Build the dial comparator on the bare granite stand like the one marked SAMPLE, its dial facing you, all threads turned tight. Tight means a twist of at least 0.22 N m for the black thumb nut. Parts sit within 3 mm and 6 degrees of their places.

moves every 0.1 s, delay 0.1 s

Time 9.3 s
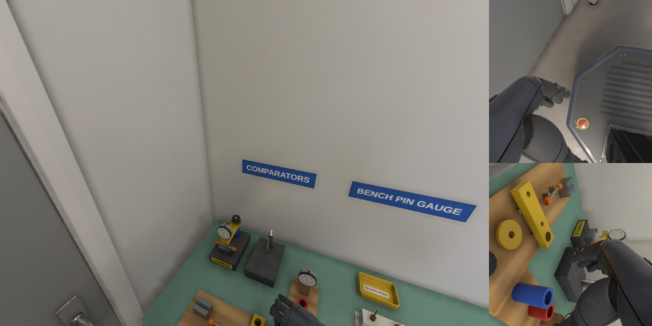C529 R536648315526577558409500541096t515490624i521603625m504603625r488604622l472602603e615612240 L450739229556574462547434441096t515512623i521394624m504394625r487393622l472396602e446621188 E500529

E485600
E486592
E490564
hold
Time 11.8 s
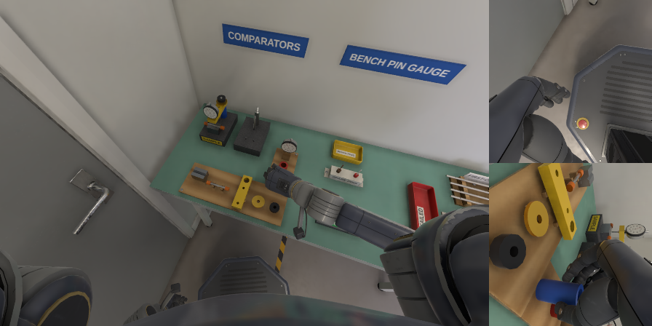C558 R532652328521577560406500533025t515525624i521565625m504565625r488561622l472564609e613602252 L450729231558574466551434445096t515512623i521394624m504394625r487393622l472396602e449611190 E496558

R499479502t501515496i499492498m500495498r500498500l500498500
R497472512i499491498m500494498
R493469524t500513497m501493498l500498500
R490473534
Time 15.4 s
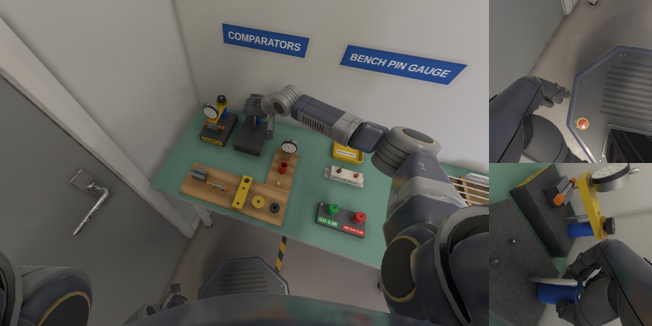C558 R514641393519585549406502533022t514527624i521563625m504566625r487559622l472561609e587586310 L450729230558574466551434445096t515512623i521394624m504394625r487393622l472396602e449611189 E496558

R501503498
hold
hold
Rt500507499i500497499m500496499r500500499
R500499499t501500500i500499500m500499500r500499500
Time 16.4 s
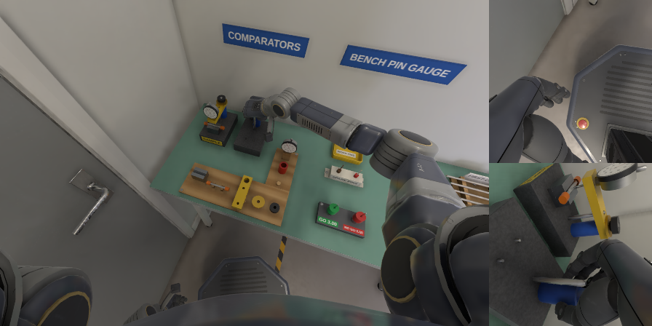C558 R515644393519585549406502533027t514525624i521566625m503568626r487561622l472563609e586587309 L450729230558574466551434445096t515512623i521394624m504394625r487393622l472396602e449611190 E496558

Rt501479500i500522500m501520500r500528499l500522500
Rt501475500i500525500m501523500r501524500l500524495
Rt501481499i500517500m500519499r501517499l501517494
Rt500489499r500511500l501511495
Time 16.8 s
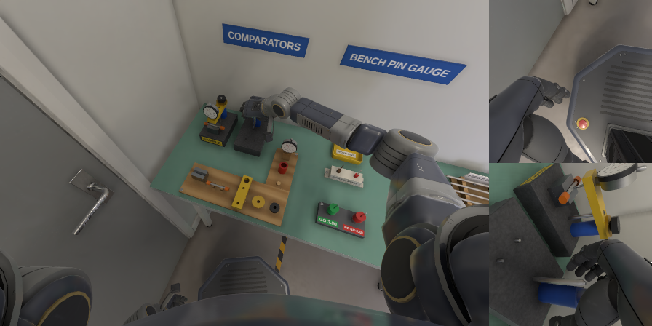C558 R515644393519585549406502533065t515507625i521586626m504587626r487587622l471587610e586587309 L450729230558574466551434445096t515512623i521394624m504394625r487393622l472396602e449611190 E496558

Ri500505500r500508500l500507497
Rr500504500
hold
R500493497
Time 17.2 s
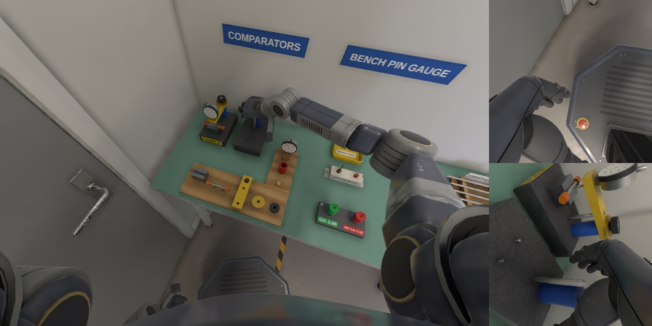C558 R515644393519585549406502533096t515491624i521602625m504602625r487602622l472601604e586587309 L450729230558574466551434445096t515512623i521394624m504394625r487393622l472396602e449611190 E496558

R498482493
R497469491
R498458493e508480504
R498451495e507474507
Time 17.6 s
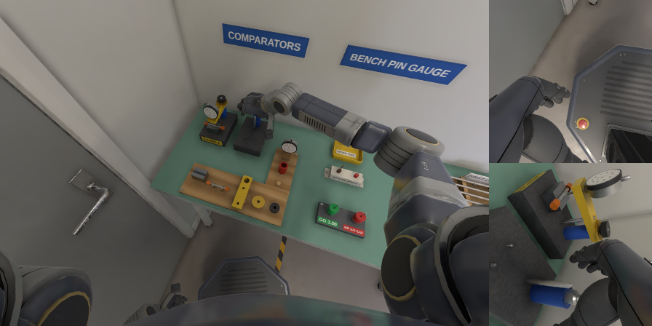C558 R514636391519585549406502533096t515491624i521602625m504602625r488603622l472601604e588585309 L450729230558574466551434445096t515512623i521394624m504394625r487393622l472396602e449611189 E496558

R496449494e505474507
R488461486e500482506
R477483474501499499500e496493504
R469502465502498498500e491503504
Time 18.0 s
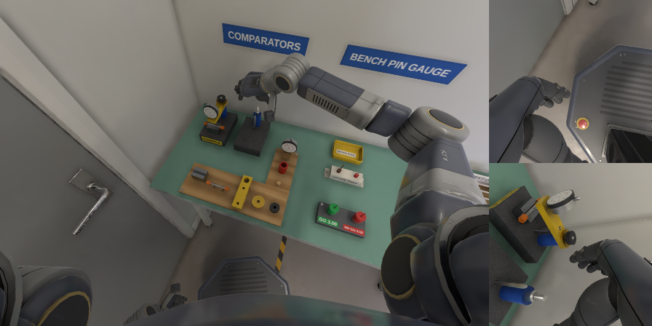C558 R511616388519585549406502533096t515491624i521602625m504602625r488603622l472601604e590574312 L450729230558574466551434445096t515512623i521394624m504394625r487393622l472396602e449611189 E496558

R467513463502499498500e489510503
R467519463502499499500e483514504
R468520463501499499500
R468520463501498499500
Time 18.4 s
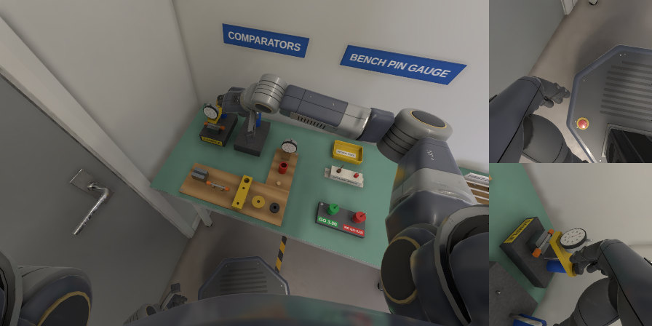C558 R497621372520583552405503531096t515491624i521602625m504602625r488603622l472601604e585578314 L450729230558574466551434445096t515512623i521394624m504394625r487393622l472396602e449611190 E496558

R468520463502498498500
R468519463
R468519463501499499500
R468520463502498499500e470513501
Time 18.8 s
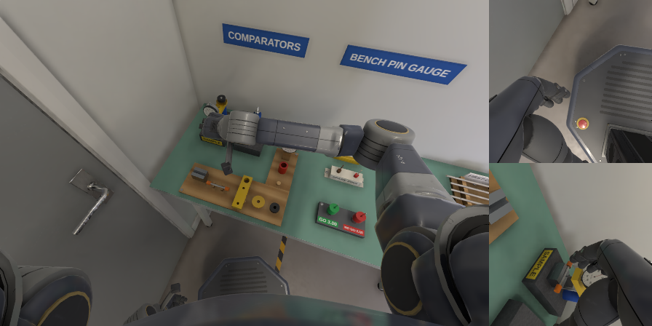C558 R483629356521581554405505529096t515491624i521602625m504602625r488603622l472601604e575586315 L450729230558574466551434445096t515512623i521394624m504394625r487393622l472396602e449611190 E496558

R468520463502498498500
R469520464
R470522465501499499500
R477524473502498499500
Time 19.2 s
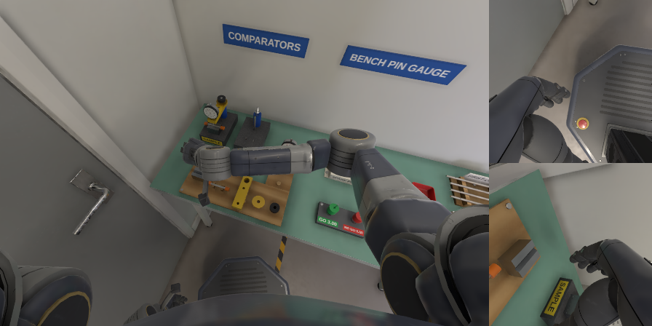C558 R468639340521580557404506528096t515491624i521602625m504602625r488603622l472601604e560593314 L450729230558574466551434445096t515512623i521394624m504394625r487393622l472396602e449611190 E496558

R488526485
R496521495e494507496
hold
R501501500
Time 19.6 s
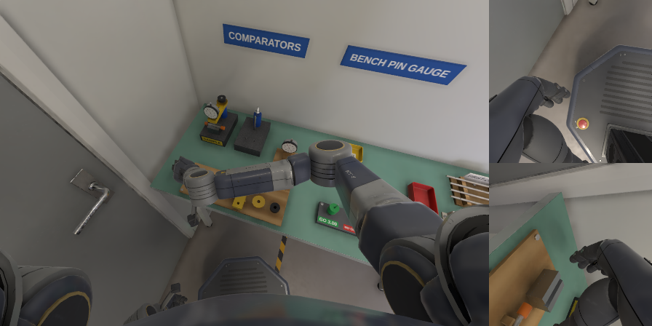C558 R462649333522578558404507526096t515491624i521602625m504602625r488603622l472601604e552598312 L450729231558574466551434445096t515512623i521394624m504394625r487393622l472396602e450611190 E496558

hold
hold
hold
hold
R502499498
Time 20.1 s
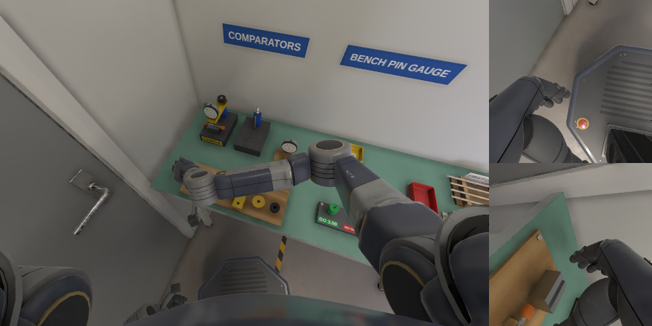C558 R462650333521578558404507526096t515491624i521602625m504602625r488603622l472601604e552597312 L450729231558574466551434445096t515512623i521394624m504394625r487393622l472396602e450611190 E496558

hold
R501499498
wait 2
R501509503t500506500i500496500m500495500r500496500l500498501
R501518507t500514500i500488500m500487500r500489500l500492504
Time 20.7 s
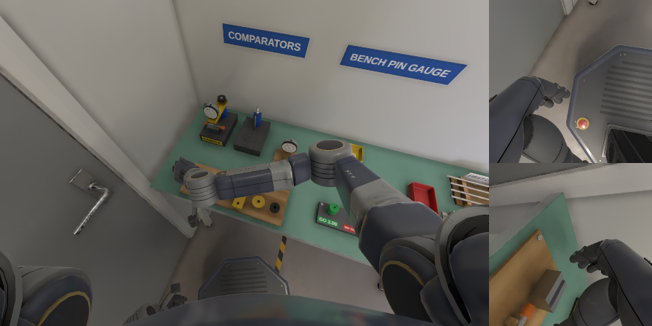C558 R462649333521578558404507526096t515491624i521602625m504602625r488603622l472601604e553598312 L450729231558574466551434445096t515512623i521394624m504394625r487393622l472396602e450611190 E496558

R502518507t500514500i500489499m500487500r500489500
R502512504500500500500t500513500i500490499m500488500r500489500l500492503
R502506501t500514500i500488500m500488500r500489500l500489502
Rt500513500i500486500m500488500r500488500l500488501
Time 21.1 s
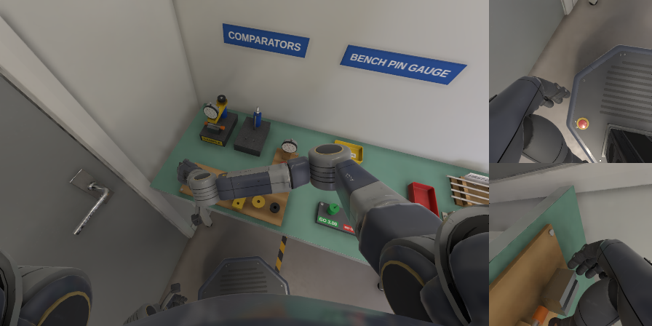C558 R462656336521579558404507526067t515507624i521589625m504588625r488590622l472593608e553600310 L450729230558574466551434445096t515512623i521394624m504394625r487393622l472396602e450611190 E496558

Rt500511500i500487500m500488500r500488500l500487500
Rt500509500i500501500m500488500r500488500l500488500
Rt500504500i500498500m501500500r500495500l500496500
Rt501518497i499491499m501499499
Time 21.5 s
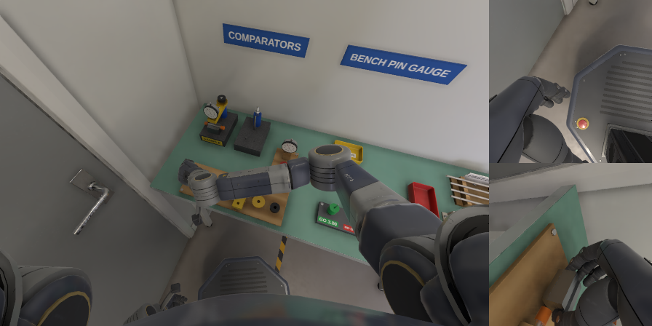C558 R462657336521579558404507526047t515516625i521579625m504576626r488575622l472576609e553600310 L450729231558574466551434445096t515512623i521394624m504394625r487393622l472396602e450611190 E496558

Rt502531491i499484497m501495497
Rt503533490i499483497m500491497
R500498499t503533490i500479496m500488497r500498500l500498500
R501489500m500487497l500497500
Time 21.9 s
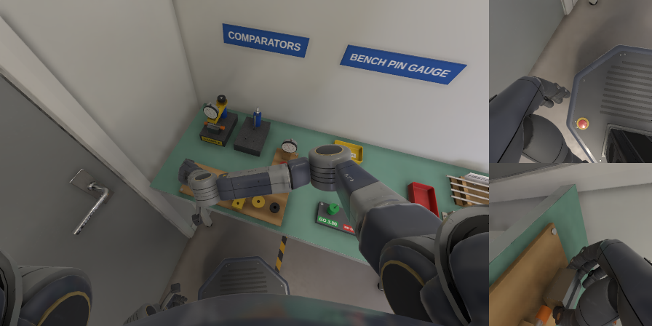C558 R462657336521579558404507526044t515520624i521580625m504579625r488574622l472576609e553600310 L450729231558574466551434445096t515512623i521394624m504394625r487393622l472396602e449611190 E496558

R504479502t502531490
R516477512e517487508
R529481522500499500500e531485507
R538486528e539487504
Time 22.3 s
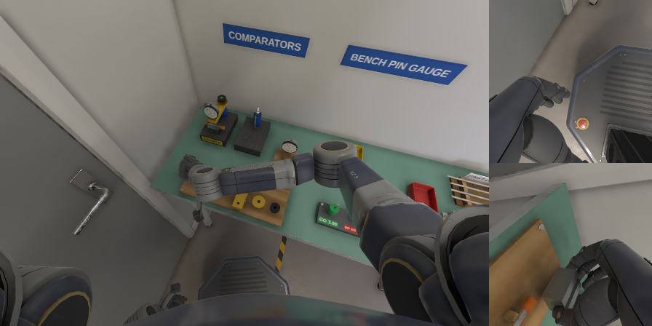C558 R466651338521579558404507526044t516520624i522580625m504578625r488572622l472573609e557597312 L450729230558574466551434445096t515512623i521394624m504394625r487393622l472396602e450611190 E496558

R540490530e540488501
R540492530500499500500e538487498
R539492530e537484497
R539492530e534481497
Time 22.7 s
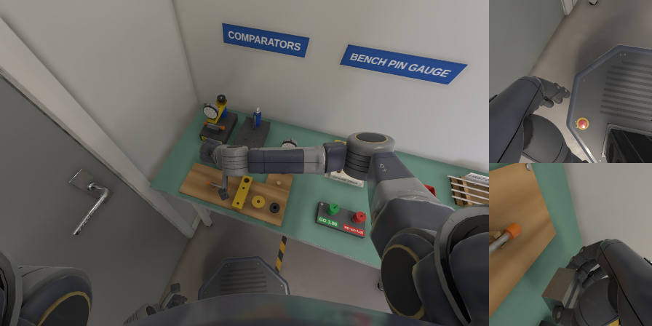C558 R482646352520579558403507524044t516520624i522580625m504578625r488572622l472573609e574591312 L450729230558574466551434445096t515512623i521394624m504394625r487393622l472396602e449611189 E496558

R539492530501499500500e531480496
R539491529e528478496
R537493527r500495499
R528498521
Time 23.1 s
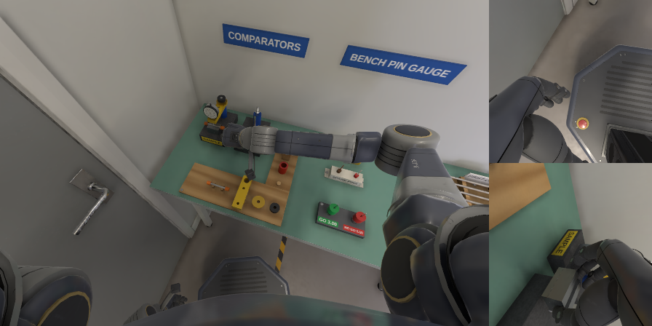C558 R499644365519578559403507523044t516520624i522580625m504578625r488572622l472573609e588583310 L450729230558574466551434445096t515512623i521394624m504394625r487393622l472396602e449611189 E496558

R518503514
R509503506
R502500501500499500500
hold
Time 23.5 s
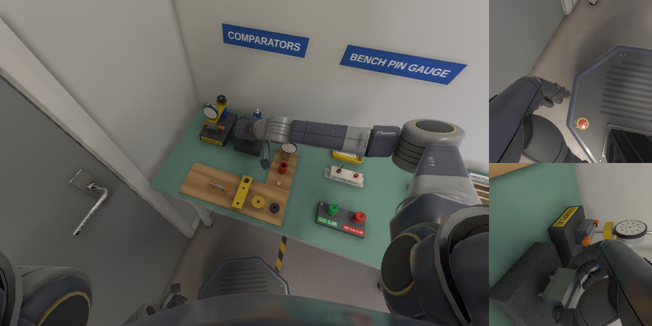C558 R508644372520579559403507523044t516519624i522579625m504577625r487571622l472573609e593579309 L450729230558574466551434445096t515512623i521394624m504394625r487393622l472396602e449611189 E496558

Rt500532490r501497499
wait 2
Rr500495499
R499498498
hold
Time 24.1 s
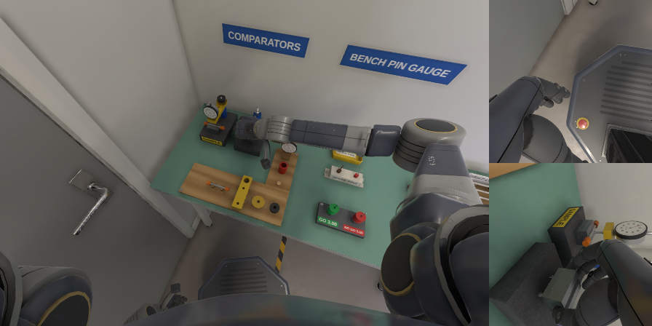C558 R508645373519579559403507522044t516519624i522579625m504577625r488572622l472573609e593579309 L450729230558574466551434445096t515512623i521394624m504394625r487393622l472396602e449611189 E496558

hold
hold
R500502499500501500500
R499505499
R499506499500501500500
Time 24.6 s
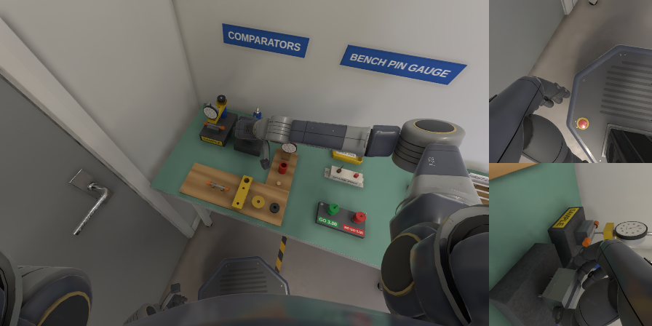C558 R508645372519579559403507523044t516519624i521579625m504577625r487571622l472573609e592579309 L450729230558574466551434445096t515512623i521394624m504394625r487393622l472396602e449611189 E496558

R500505498
R500505498
R500504499
R500502499
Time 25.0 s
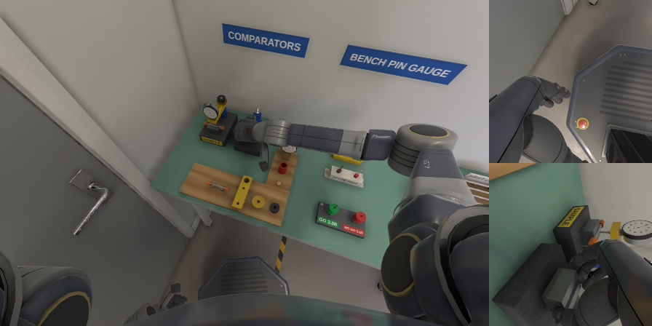C558 R508648372520579558403507524044t516519624i521579625m504577625r487572622l472573609e592582308 L450729230558574466551434445096t515512623i521394624m504394625r487393622l472396602e449611189 E496558

hold
hold
R500500499t499517497i500489499m500494499r500498499
Rt501500500i500499500m500499500r500500501
Rt500499500i500502500m500502500r500502500l500502500
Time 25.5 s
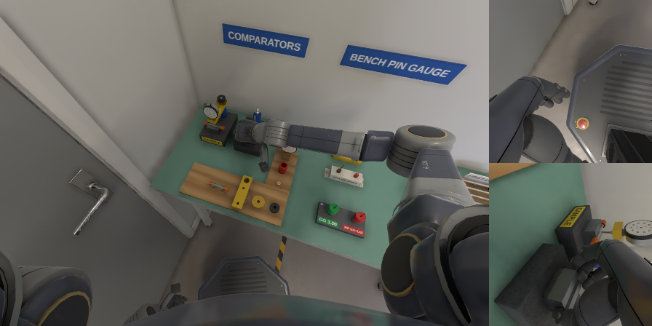C558 R508649373520579558403507524045t515519624i521579625m504577625r487571622l472573609e591583309 L450729230558574466551434445096t515512623i521394624m504394625r487393622l472396602e449611190 E496558

Rt500498500i500503500m500503500r500503500l500503500
Rt500497500i500504500m500504500r500505500l500505500
Rt500490500i500507500m500507500r500512500l500512500
Rt500484500i500514500m500514500r500518500l501516499
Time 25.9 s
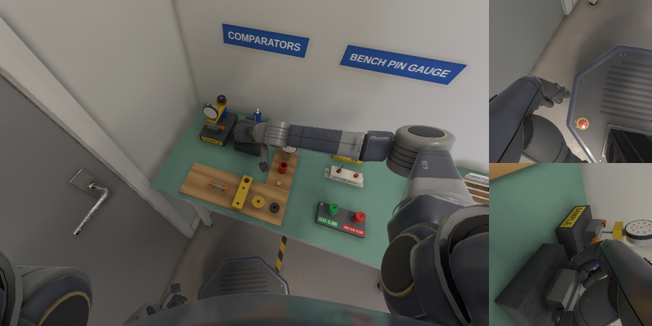C558 R508649373520579558403507524050t515516624i522582625m504580625r487574622l472575609e591583309 L450729230558574466551434445096t515512623i521394624m504394625r487393622l472396602e449611190 E496558

Rt500479500i500520499m500521500r500522500l501518496
Rt500482499i500517499m500518500r500520499l500514495
Ri499508499m500510499l499510495
Ri499500500l499506497
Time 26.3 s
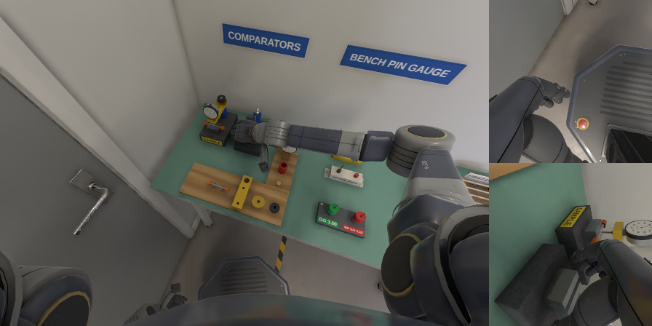C558 R508649373520579558403507524095t515493625i522604625m504602626r487599622l473597606e591583309 L450729230558574466551434445096t515512623i521394624m504394625r487393622l472396602e449611190 E496558

hold
R500494497l501501500
R499483494l501500500
R494479486
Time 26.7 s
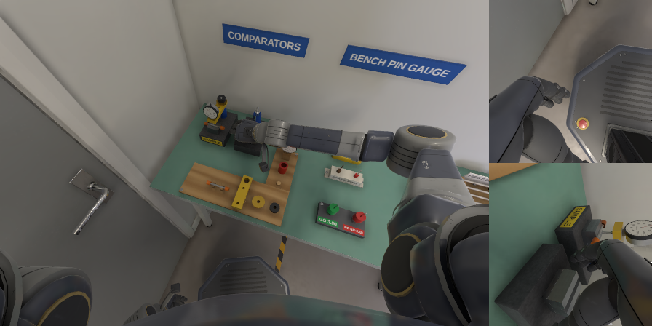C558 R508648372520579558403507524096t515489624i521604625m504605625r487604621l472603603e592582309 L450729230558574466551434445096t515512623i521394624m504394625r487393622l472396602e449611190 E496558

R486484475501501500500
R480493466501502501500e494516497
R476501460502503502500e489524495
R475506457
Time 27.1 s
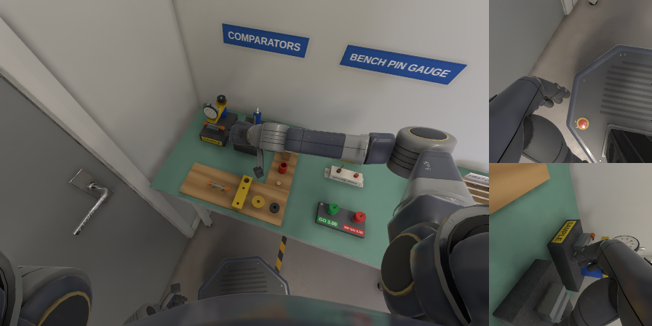C558 R502642363520579559403506525096t515489623i521604625m504605625r487604621l473602603e591584308 L450729230558574466551434445096t515512623i521394624m504394625r487393622l472396602e449611190 E496558

R475508456501502501500
R475508457501503501500
R475508457502503501500
R475508457502502501500e473524494
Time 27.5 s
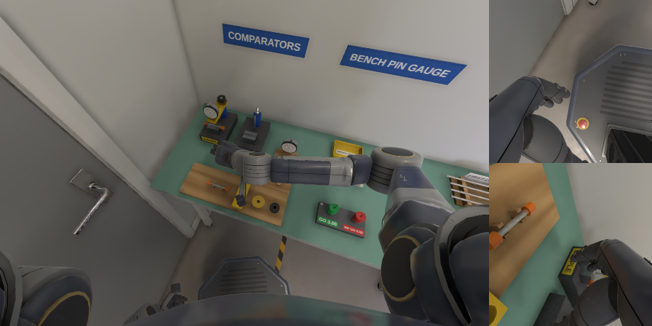C558 R491645344521578559404503529096t515489623i521604625m504605625r487604621l473602603e583597305 L450729230558574466551434445096t515512623i521394624m504394625r487393622l472396602e449611190 E496558

R476507458501502501500e472521494
R480509465501502501500e475518493
R486513476501501501500
R492512487
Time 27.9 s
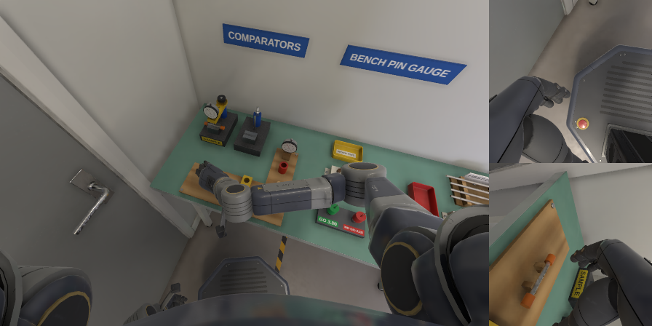C558 R481649327521577560405501533096t515489623i521604625m504605625r487604621l473602603e572607302 L450729231558574466551434445096t515512623i521394624m504394625r487393622l472396602e450611190 E496558

R498505495
R501501499
hold
hold
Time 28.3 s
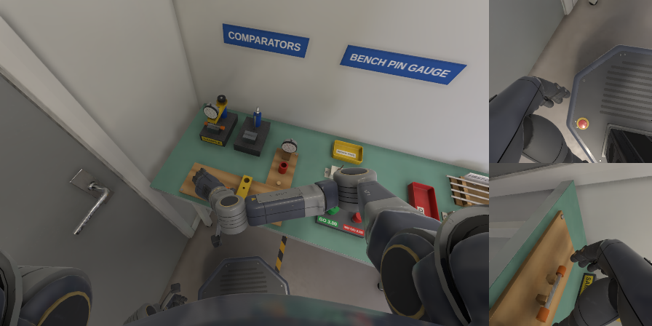C558 R479652323521577561405500533096t515489623i521604625m504605625r487604621l473602603e569609300 L450729231558574466551434445096t515512623i521394624m504394625r487393622l472396602e449611190 E496558

hold
hold
R501499500
R501499501
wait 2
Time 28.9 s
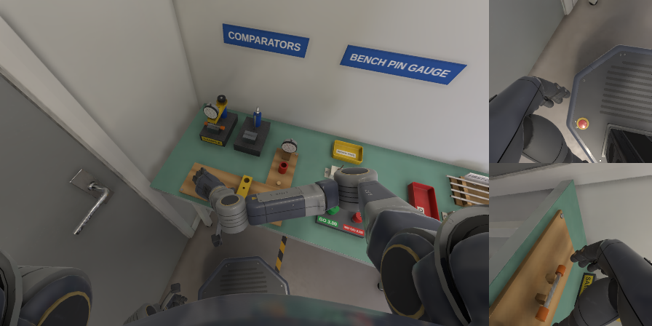C558 R479652324521577561405500533096t515489623i521604625m504605625r487604621l473602603e570609300 L450729231558574466551434445096t515512623i521394624m504394625r487393622l472396602e449611190 E496558

R500500499
R500501499t500502500i500499500m500498500r500498500l499500500
R501507501
R502513504r500499500
R502512504
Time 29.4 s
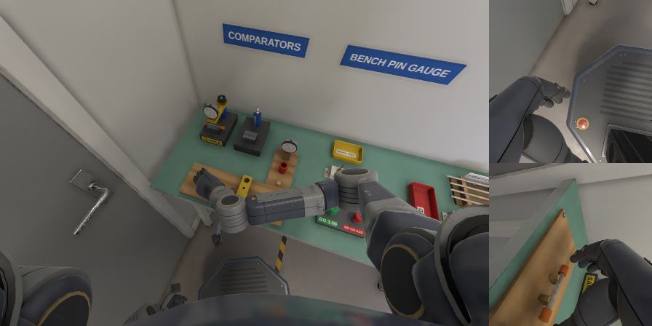C558 R479654324521577561405500533096t515491624i521603625m504603625r487603621l472601604e570609300 L450729231558574466551434445096t515512623i521394624m504394625r487393622l472396602e449611190 E496558

R501509502
R501505501
hold
hold
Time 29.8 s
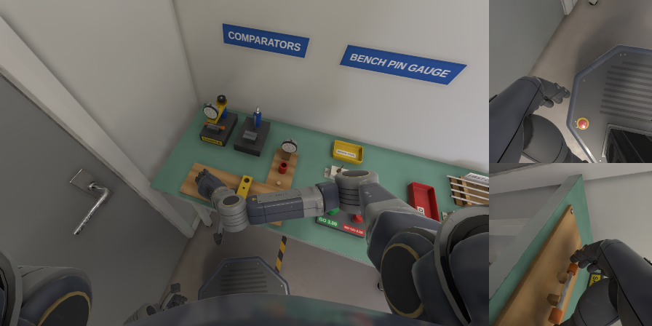C558 R480658326521577561405500533096t515491624i521603625m504603625r487603621l472601604e570610299 L450729231558574466551434445096t515512623i521394624m504394625r487393622l472396602e449611190 E496558

Rt500507501i500494501m500495501r500495500l500496502
Rt500514501i500486501m500487501r500487500l500490504
Rm500488500r500487500
R500500499t500502500i500499500m500496500r500495500
Rt500504501m500504500l500504499
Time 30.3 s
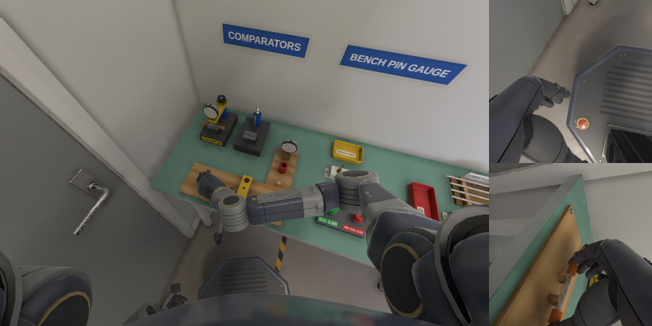C558 R480658326521577561405500533079t515499624i521595625m504591626r487590621l473588609e571610299 L450729231558574466551434445096t515512623i521394624m504394625r487393622l472396602e449611190 E496558

Rt500510501i500497501m500504500
Rt501513501i500493501m500501500
Ri500492501
Rt501511501i500490501m500497500r500499500l499500500
hold
Rt501511500i500490501
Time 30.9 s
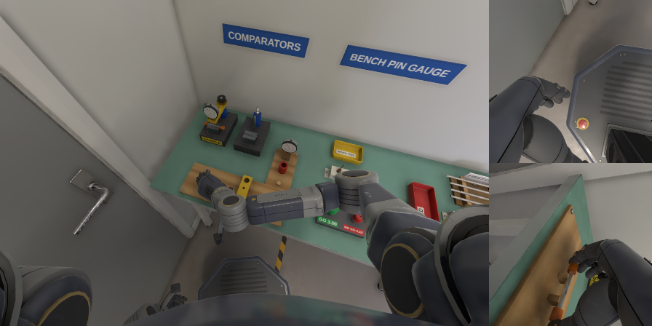C558 R479658326521577561405500533078t515502625i521596625m504593626r487591621l473591609e570610299 L450729231558574466551434445096t515512623i521394624m504394625r487393622l472396602e449611190 E496558

Rr500499500
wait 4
R500499498
hold
hold
hold
R501489499
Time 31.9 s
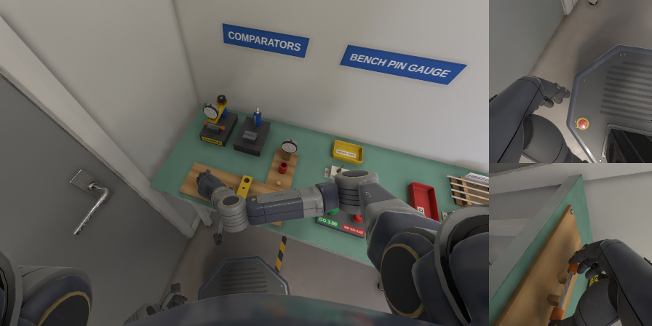C558 R479658325521577561406500533077t515502624i521596625m504592626r487590621l472590609e570610299 L450729231558574466551434445096t515512623i521394624m504394625r487393622l472396602e449611190 E496558

R502479502
R510478515e511487509
R518481528t502511501i499489501e520482510
R523486537e525480508
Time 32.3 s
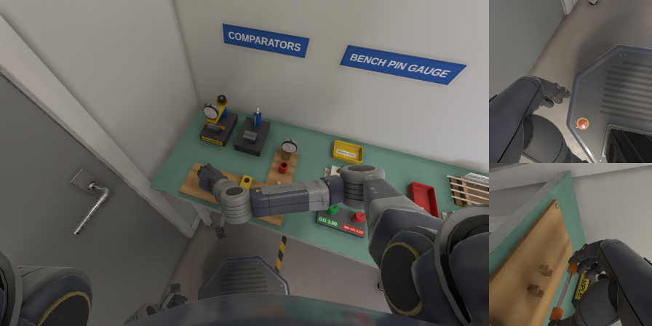C558 R481651328521577561405500533077t515502624i521596625m504592626r487590621l472590609e573607301 L450729231558574466551434445096t515512623i521394624m504394625r487393622l472396602e450611190 E496558

R526489540e526480506
R526490541e525479505
R525491541e522478505
R525490540e520478504
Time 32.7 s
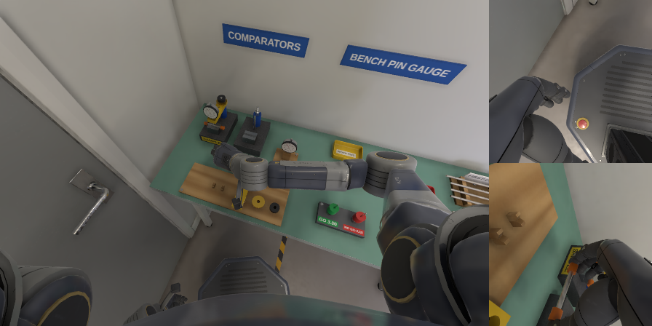C558 R493645348521577561405500533077t516502625i521596625m504592626r487590621l472590609e583598304 L450729231558574466551434445096t515512623i521394624m504394625r487393622l472396602e449611190 E496558

R526490540e518477504
R525491540501501501500e515477504
R524492537e511479504
R518498528500500500500e507486503
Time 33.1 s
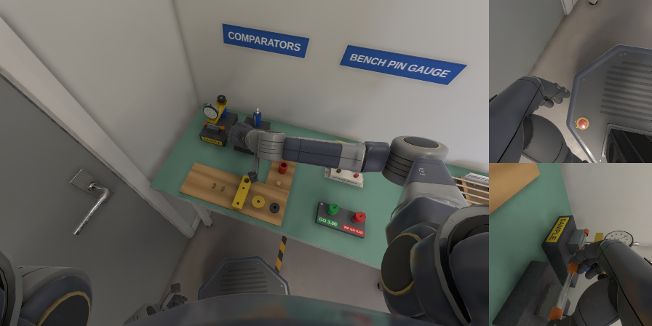C558 R504642366521576561406500533077t516502625i521596625m504592626r487590621l472590609e591588306 L450729230558574466551434445096t515512623i521394624m504394625r487393622l472396602e449611190 E496558

R512503518
R506503508
hold
hold
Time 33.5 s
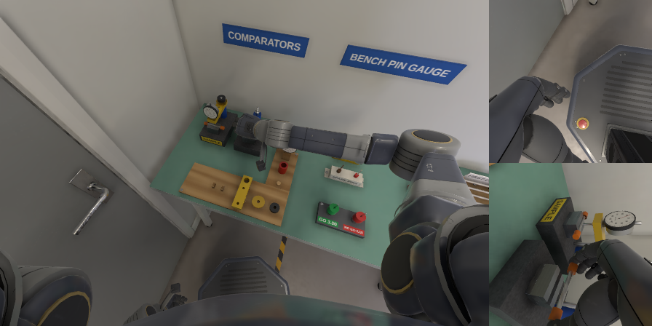C558 R509642373521577561406500533077t516502625i521596625m504592626r487590621l472590609e593584307 L450729230558574466551434445096t515512623i521394624m504394625r487393622l472396602e449611190 E496558

hold
hold
R498504500
R497507501
R498507500
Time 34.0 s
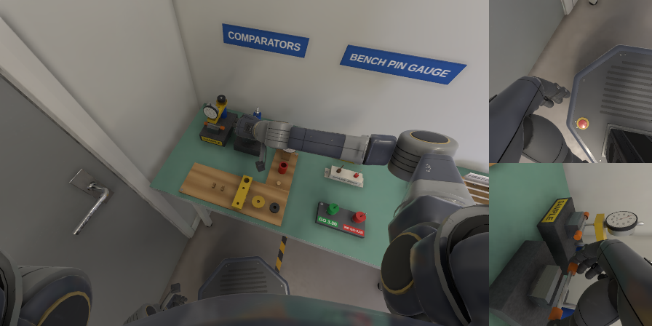C558 R508644374521577561406500533077t516502625i521596625m504592626r487590621l472590609e593584307 L450729230558574466551434445096t515512623i521394624m504394625r487393622l472396602e449611190 E496558

R500506499
R501505499
R501503499
R500502499
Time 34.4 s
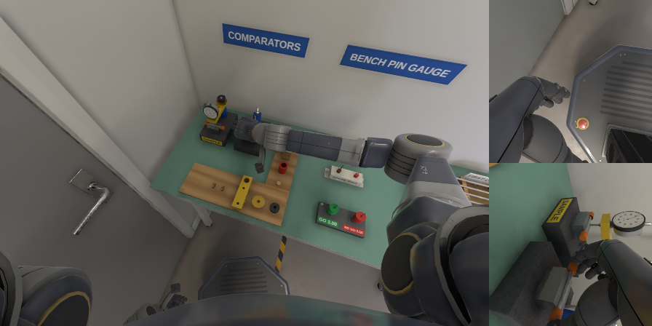C558 R508646374521577561406500533077t516502625i521596625m504592626r487590621l472590609e592586306 L450729230558574466551434445096t515512623i521394624m504394625r487393622l472396602e449611190 E496558

hold
R500500499
hold
Rt501508500i500492501
Rt500503500i500497500l500501500
Rt500499500i500501500m500501500r500501500
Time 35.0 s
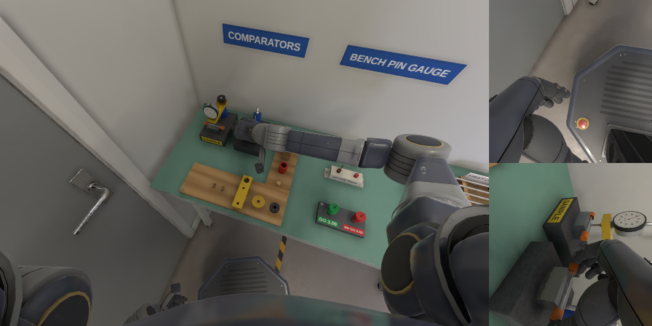C558 R508646374521577561406500533078t515502625i521596625m504592626r487590621l472590609e592587306 L450729231558574466551434445096t515512623i521394624m504394625r487393622l472396602e449611190 E496558

Rt500498500i500502500m500503500r500503500l500502499
Rt500497500i500503500m500504500r500504500l500503499
Rt500496500i500504500m500505500r500505500l500504498
Rt500493500i500502501m500508500r500511500l500510496
Rt501494500i500502500r500508500
